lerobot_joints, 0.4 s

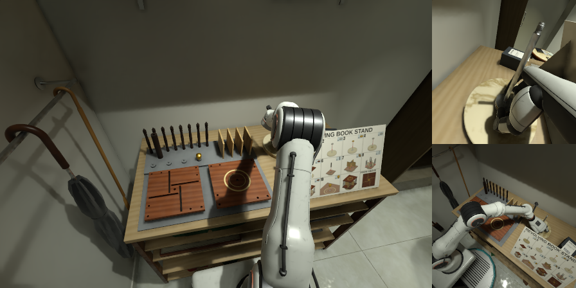R joints 23 44 83 -69 45 114, 727 -393 859, 35 -6 -93, -17 -99 0, 25, tips 24 34 155, 24 98 157, 9 64 89, -15 60 80, -31 59 72. Torso joints 495. Base. Camera 24 139 1568, 72 -14 -67, -19 -98 0
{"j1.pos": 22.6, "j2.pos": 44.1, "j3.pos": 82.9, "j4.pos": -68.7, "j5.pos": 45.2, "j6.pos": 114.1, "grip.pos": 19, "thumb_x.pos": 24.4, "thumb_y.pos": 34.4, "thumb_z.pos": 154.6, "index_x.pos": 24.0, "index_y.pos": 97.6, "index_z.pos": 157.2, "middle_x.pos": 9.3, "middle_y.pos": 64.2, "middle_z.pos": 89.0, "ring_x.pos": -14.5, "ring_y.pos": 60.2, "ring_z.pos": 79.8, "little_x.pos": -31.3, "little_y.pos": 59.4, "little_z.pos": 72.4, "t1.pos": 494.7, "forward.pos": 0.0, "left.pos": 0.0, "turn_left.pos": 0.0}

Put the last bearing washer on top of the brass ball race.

{"j1.pos": 22.5, "j2.pos": 43.9, "j3.pos": 82.9, "j4.pos": -68.5, "j5.pos": 45.5, "j6.pos": 113.7, "grip.pos": 21, "thumb_x.pos": 24.0, "thumb_y.pos": 31.8, "thumb_z.pos": 154.6, "index_x.pos": 23.8, "index_y.pos": 100.5, "index_z.pos": 157.4, "middle_x.pos": 9.3, "middle_y.pos": 64.2, "middle_z.pos": 88.9, "ring_x.pos": -14.7, "ring_y.pos": 60.2, "ring_z.pos": 80.1, "little_x.pos": -30.5, "little_y.pos": 59.0, "little_z.pos": 72.7, "t1.pos": 494.7, "forward.pos": 0.0, "left.pos": 0.0, "turn_left.pos": 0.0}
